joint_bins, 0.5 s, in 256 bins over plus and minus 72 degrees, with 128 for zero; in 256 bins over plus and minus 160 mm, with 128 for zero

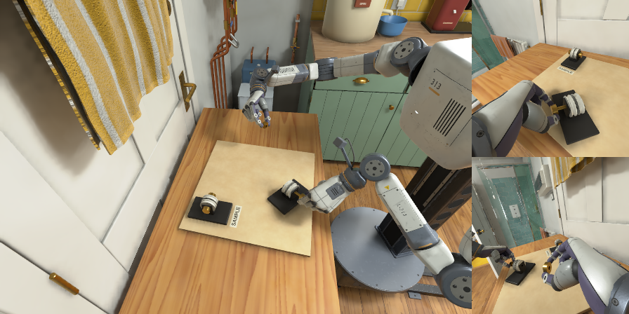R joints 35 55 -31 84 133 -61 -23, 555 -239 150, -21 82 -53, 83 44 34, 11, tips 15 29 124, 16 65 125, 7 45 62, -10 43 56, -22 42 51. L joints 30 24 -49 126 4 -94 97, 502 44 64, 26 -46 -85, -86 -50 1, 9, tips 17 -31 124, 16 -64 125, 6 -45 63, -10 -43 56, -22 -42 51. Torso joints 658. Camera 779 467 730, -11 -69 -71, -98 20 -4

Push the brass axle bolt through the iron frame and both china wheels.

128 128 128 128 128 128 128 0 128 128 128 128 128 128 128 128 128 128 128 128 128 128 128 132 124 126 124 129 122 125 0 128 128 128 128 128 128 128 128 128 128 128 128 128 128 128 128
